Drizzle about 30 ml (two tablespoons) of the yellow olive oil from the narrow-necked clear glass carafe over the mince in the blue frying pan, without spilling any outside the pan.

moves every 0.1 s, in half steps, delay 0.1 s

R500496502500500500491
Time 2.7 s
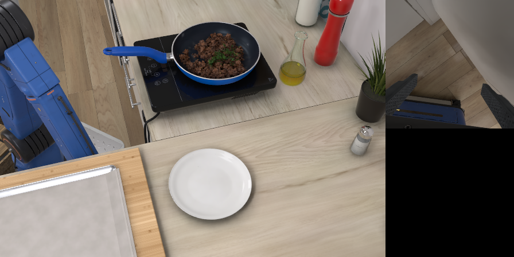C550 R426838423500600500451500413128

R500492504
R500484506500500500482
R500470514500500498500
R503454522500500496487
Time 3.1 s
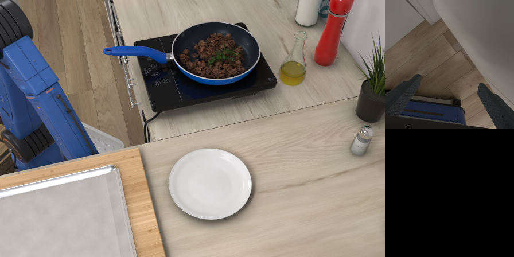C550 R426837424500600500451500413110

R503432530
R503414538500500496491
R503400542500500494500
R503392544500500490492
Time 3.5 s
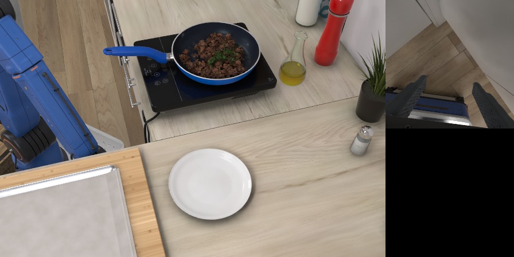C550 R427823430503600500451501413092

R501388542500500490500
R501386540500498490500
R501386534500498490500
R501384530498498488500
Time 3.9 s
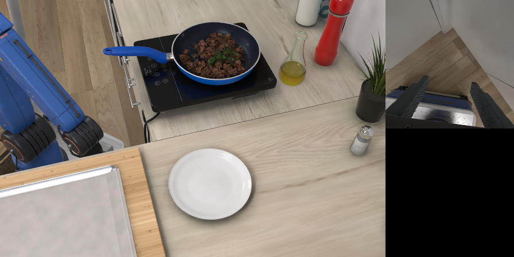C550 R427800439510600499452503412084

R501382524498498488500
R502380520498496486500
R504382518498496486500
R506382516496496486500
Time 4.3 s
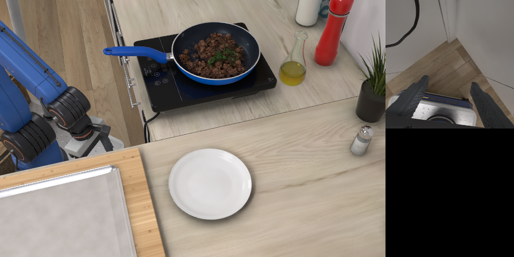C550 R427777443519598497454506411084

R508380512494496488500
R510380510494496488500
R514380508496496488500
R518380508496496488500
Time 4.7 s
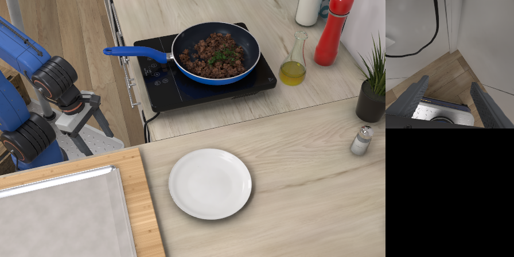C550 R429753445527596493457506410084

R524380507496494488500
R530382507494494488500
R538384505494494488500
R544386507496492488500
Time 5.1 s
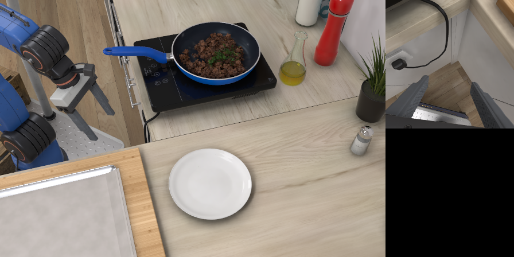C550 R434729447535593491460506408084

R552390507496492488500
R560394507496490488500
R570400506496490488500
R578406506498490488500
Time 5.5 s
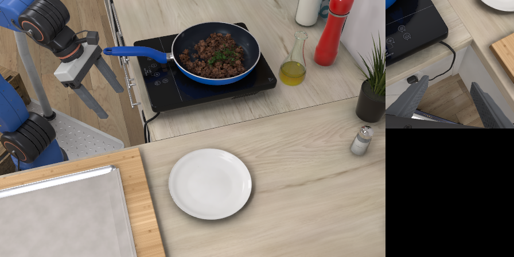C550 R443710447542590490466505406084

R588416510498490486500
R596424514496490486500
R602434518496490488500
R609444521498488488500
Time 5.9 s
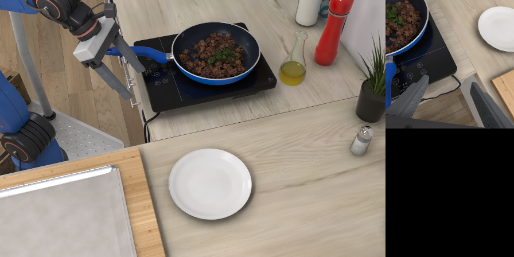C550 R460692449549586491472505404084

R613454527498488488500
R615464531498488486500
R615474537498490486500
R613480541498490486500
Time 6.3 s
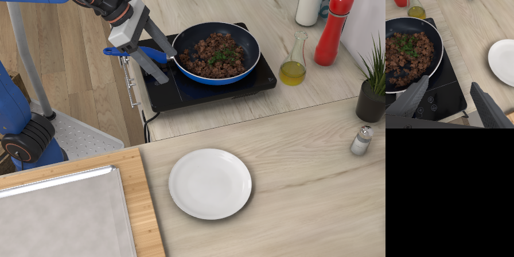C550 R485682454557582493481505402084

R613486545498490488500
R613492547498490488500
R613496549498490488500
R611498551498490488500
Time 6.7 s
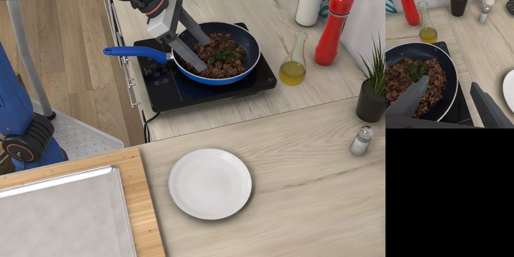C550 R508680463563578496488504401084

R609502553498492488500
R609504553496492488500
R605504553496492488500
R601506550498492488500
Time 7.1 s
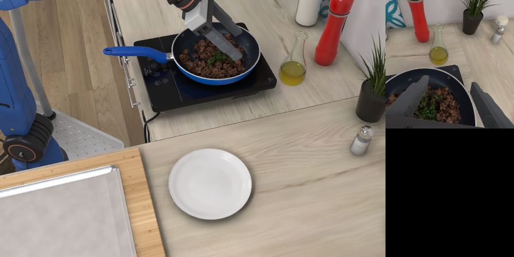C550 R530680473568573497494502400084

R587504542498494490500
R571502532498496492500
R553500523498496494500
R534500517498496494500
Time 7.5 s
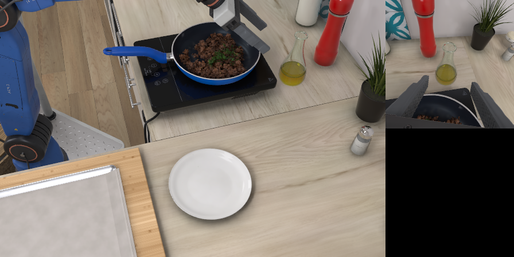C550 R547681481572570499498500400084

R516498510
R504496504
hold
hold
hold
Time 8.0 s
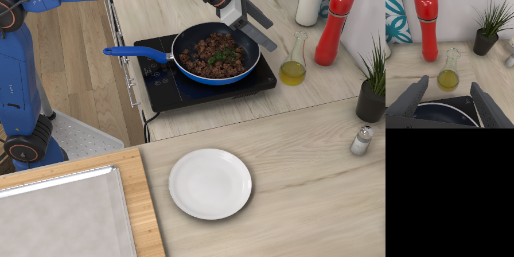C550 R550682482573568499499500400084

hold
hold
R496494500
hold
R498494502
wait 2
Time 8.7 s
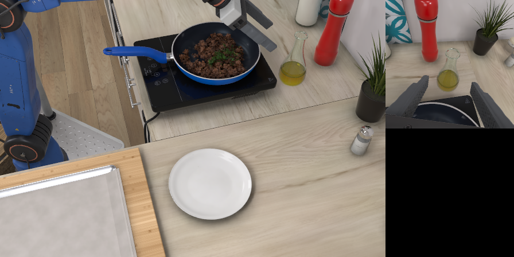C550 R550681482573568499499500400084

hold
R504498500
R510502500
R524510499
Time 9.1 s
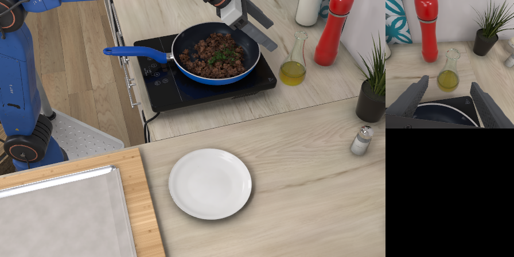C550 R551682482573568499499500400084

R536516501
R552526501
R564530500500500500488
R570532500
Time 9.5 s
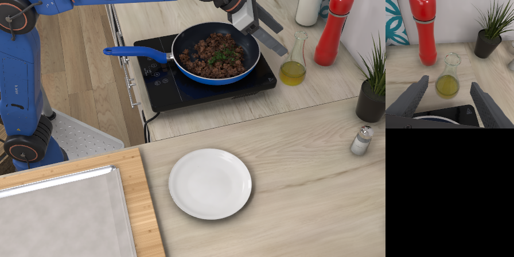C550 R560686482573568499499500400084

R568532500500500500476
R558526501
R546520499500500498492
R530512499
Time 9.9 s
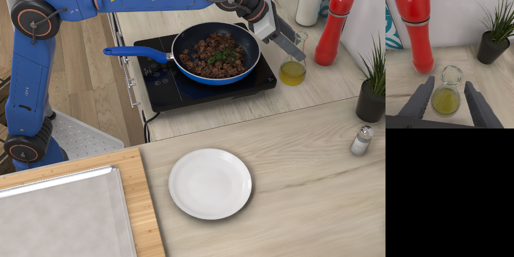C550 R573693482573569499499500400052

R518506500
hold
hold
R498496500500500500460
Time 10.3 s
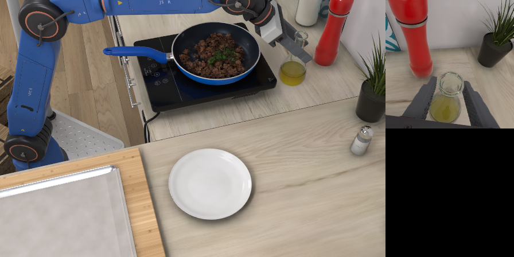C550 R576695482573568499499500400052

R498496500500500500460
R500498500500500500490
R498498500500500500490
R498498500500500500490
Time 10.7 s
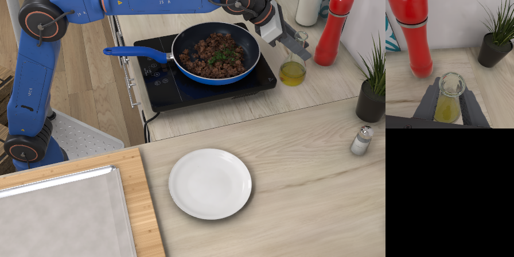C550 R577695482573568499499500400034

hold
hold
hold
hold
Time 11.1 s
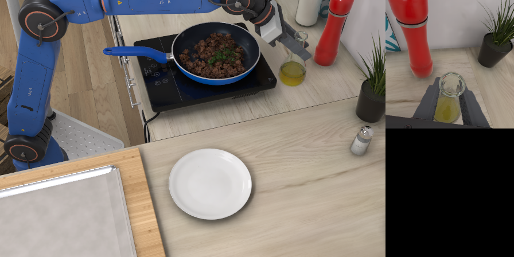C550 R576695482573568499499500400034

R498490500
R500482500
R500464500498500500500
R498448500494500498490
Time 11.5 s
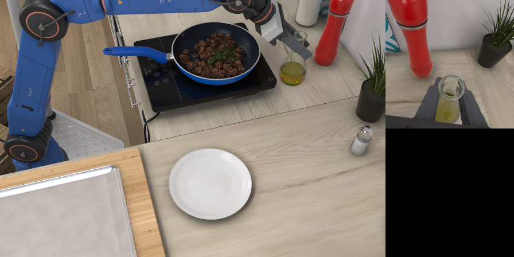C550 R577693482573568499499500400031

R496428496486500498490
R496422492478502499490
R490426488470502501490
R482438486464502501500
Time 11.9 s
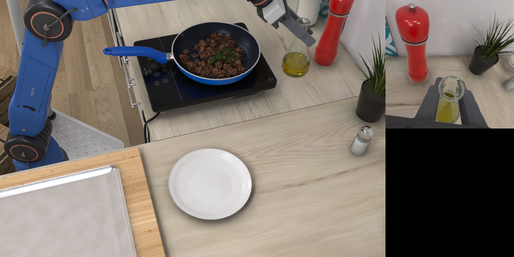C550 R576680480573568491498488401030

R470450481462500499500
R461460479460500499500
R449468475460502499500
R443480475462502501500
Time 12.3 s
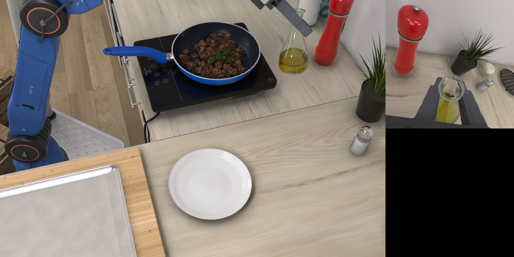C550 R571672477573564475498465406030

R435484478462502501500
R431488476460502503500
R431490480460500503500
R429494480462500503500
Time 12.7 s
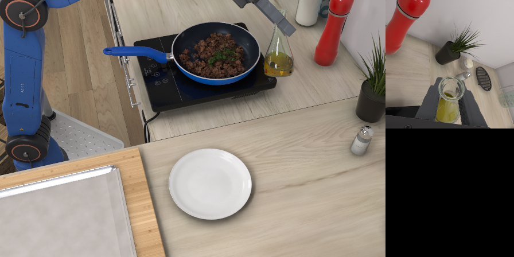C550 R558670471572553455497438422030

R428496482462502501500
R428498484460502501500
R426500486460502503500
R424502488462502503500
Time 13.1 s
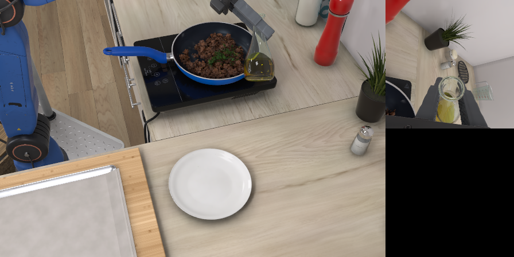C550 R544670467571539442497419442030

R424504490462502503500
R426506492462502503500
R430506494464502503500
R436506494468502503500
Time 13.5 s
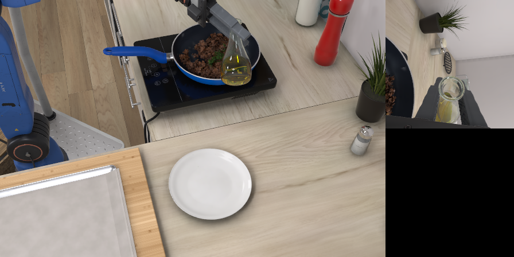C550 R529671465570523432498406465030

R448504495474500503500
R458502497480500502500
R470500497486500500500
R482498498490502500500
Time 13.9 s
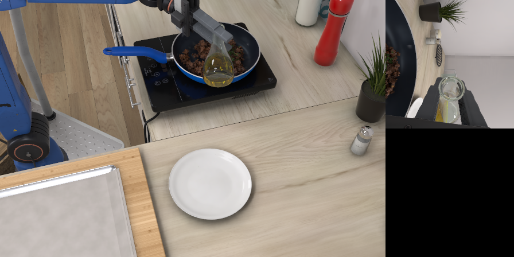C550 R520672464569514429499402480030

hold
R496496502
hold
hold
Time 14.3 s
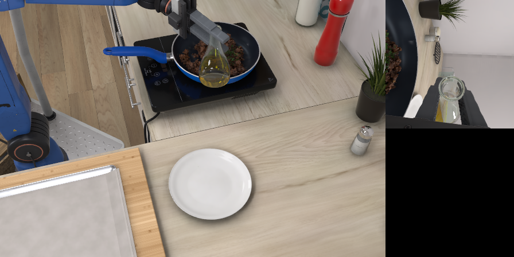C550 R518673464569511428499401484030

hold
hold
R498494502496498500500
hold
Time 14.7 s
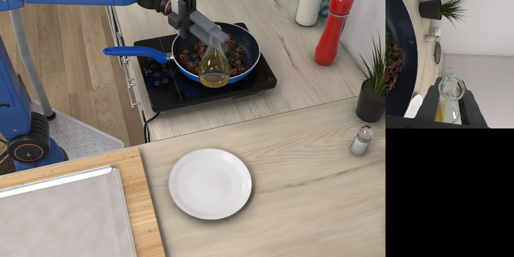C550 R518673464569511428499401484030

R498494502498500500500
hold
hold
hold
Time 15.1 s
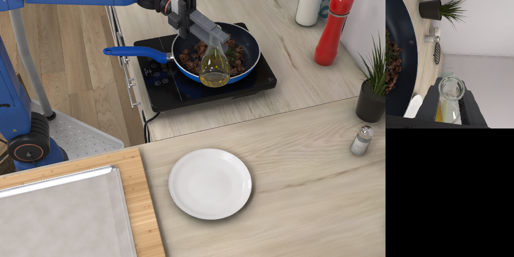C550 R518673464569511429499401484030

hold
hold
hold
hold
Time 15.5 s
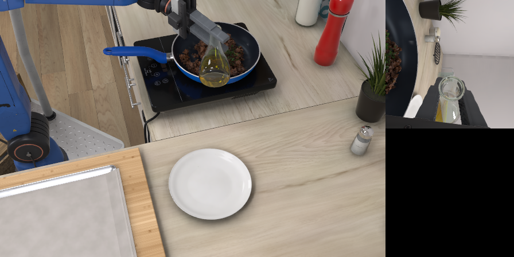C550 R518673464569511429499401484030

hold
R498492500490500500500
R500488500484500500500
R504486500480500500500
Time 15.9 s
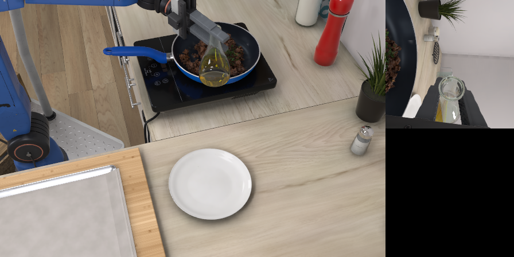C550 R518672464569508428499401488030

R508486502478500501500
R512488502480500500500
R514490504486500500500
R516492506
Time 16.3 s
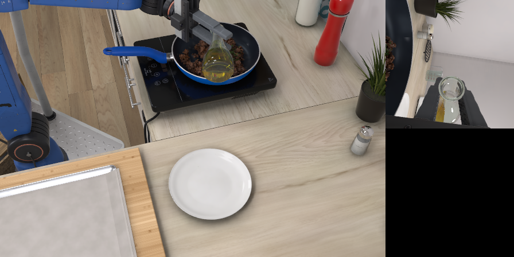C550 R520671464569500428500400500030

R516494508
R514494510
R512494512496500500500
R510494516
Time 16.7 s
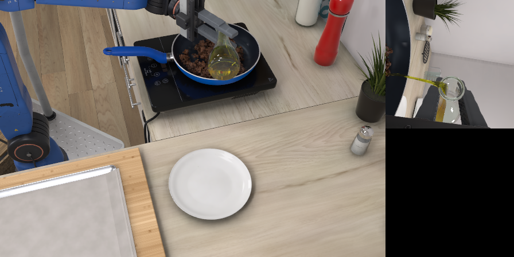C550 R523670465569499428500400501030

R506494518
R502494518
R498494518496500500500
R492494518
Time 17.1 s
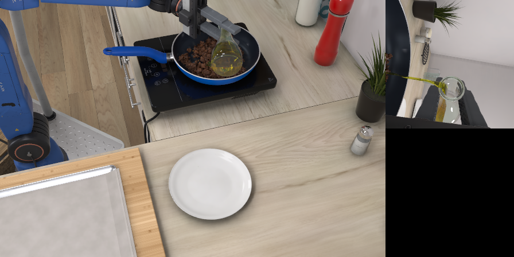C550 R525670469569498428500400502030

R486494518
R480494516
R478494515
R474494511496500500500
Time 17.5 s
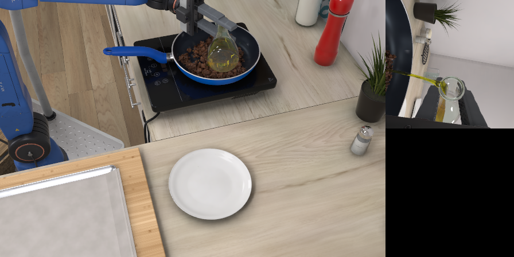C550 R523670472569498428500400503030

R472494507
R470494503
R468494501
R470494497498500500500
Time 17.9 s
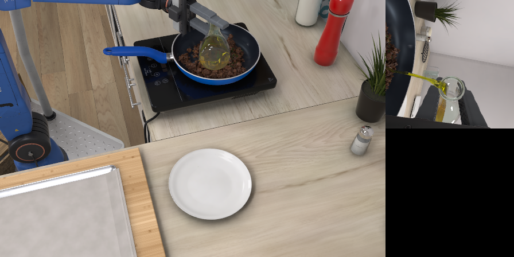C550 R517670473569497428500400504030

R474494491496500500500
R480494486
R482494486
R488496484
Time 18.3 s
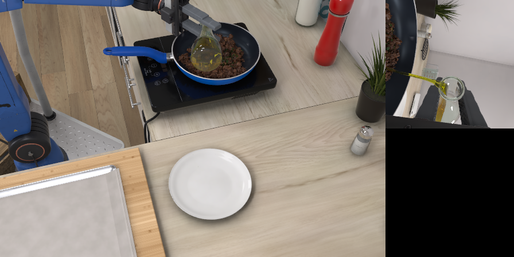C550 R512670471569496428500400505030

R494496484
R500496484496500500500
R502494484
R506494486
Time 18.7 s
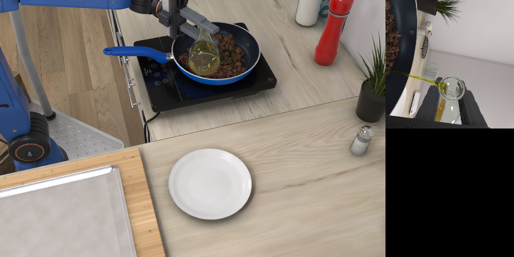C550 R512670468569496428500400506030

R510494488
R514494490496500500500
R514496492498500500500
R514500496508500500500
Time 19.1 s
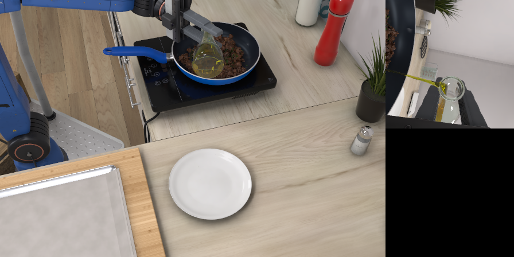C550 R514670465569495428500400507030

R514504498518500500500
R512506500524500499500
R510506502524500497500
R506504502520500498500
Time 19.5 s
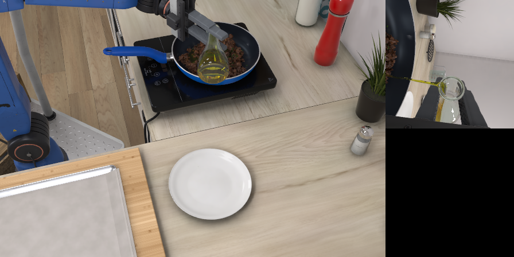C550 R517672464569505428500400493030

R502500502512500500500
R498498502
R498496502500500500500
hold
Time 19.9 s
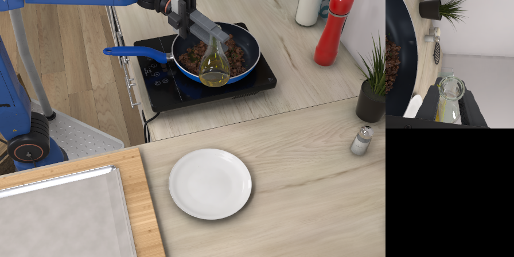C550 R518673464569511428499401485030

hold
hold
hold
hold
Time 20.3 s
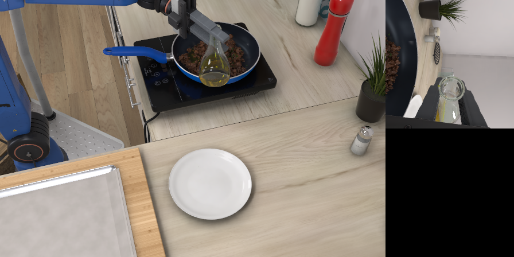C550 R518673464569511429499401484030

hold
hold
hold
hold
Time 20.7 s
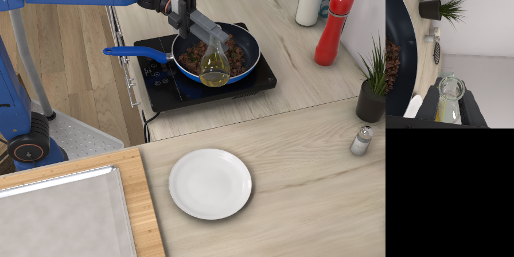C550 R518673464569511428499401484030

hold
hold
hold
hold
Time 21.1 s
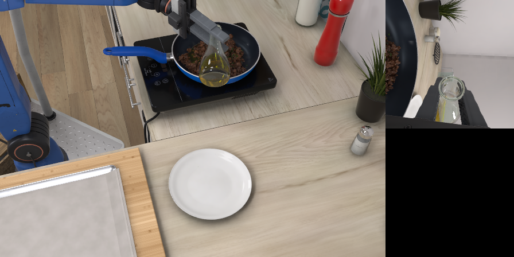C550 R518673464569511428499401484030

hold
hold
hold
hold
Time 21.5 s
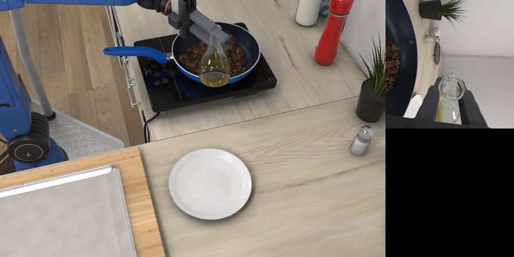C550 R518673464569511428499401484030

hold
hold
hold
hold
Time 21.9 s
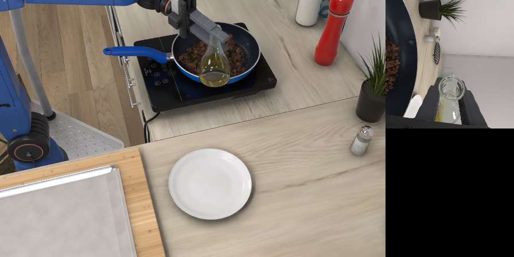C550 R518673464569511428499401484030

hold
hold
hold
R502494502502500500500
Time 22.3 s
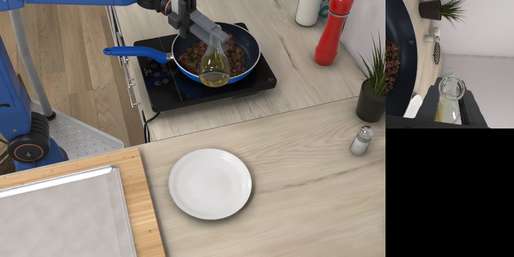C550 R518673464569511428499401484030

R510494502504500500500
R522492503510500500500
R534490505516500500500
R546488507522500497500
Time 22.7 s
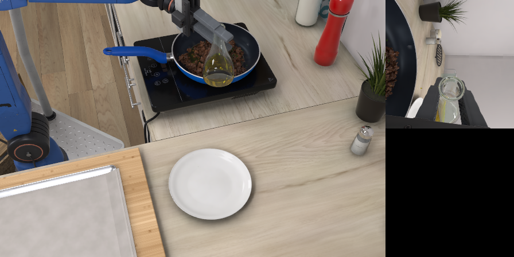C550 R521672464569515429499402478030

R556484507528498497500
R566484508532498497500
R570482510534498497500
R572486514536498497500
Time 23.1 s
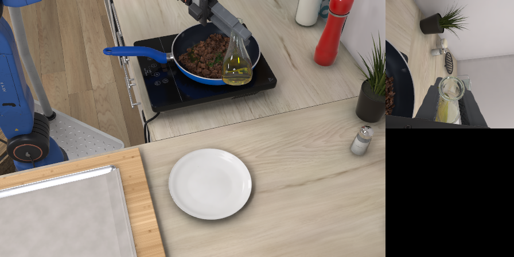C550 R532671465570527434498408460030

R570486514536498497500
R568488516536498497500
R568492516536498497500
R567492520536498497500
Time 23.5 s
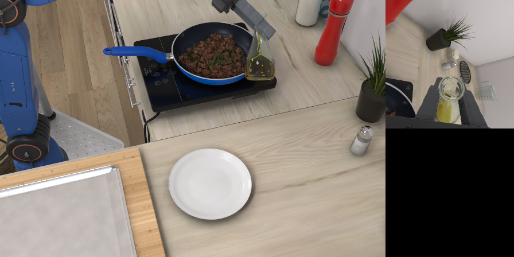C550 R548669468571545446498425434030

R567496520536500497500
R565498522536500497500
R561502525536498499500
R557502525536498499500
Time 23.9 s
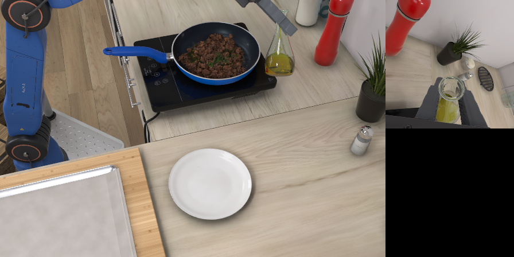C550 R562670473572557460497445416030

R553508525538498497500
R547516523538500497500
R537522521538498497500
R527534521536498499500
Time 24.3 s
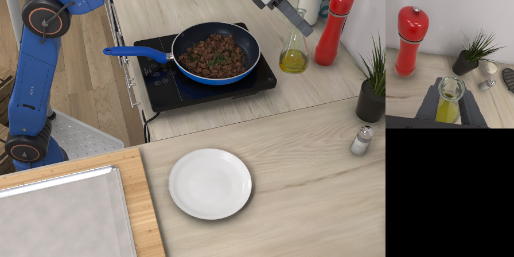C550 R573673478573565478498470405030

R514544518536498499500
R504558514530500499500
R498564508524500499500
R494560504514500500500
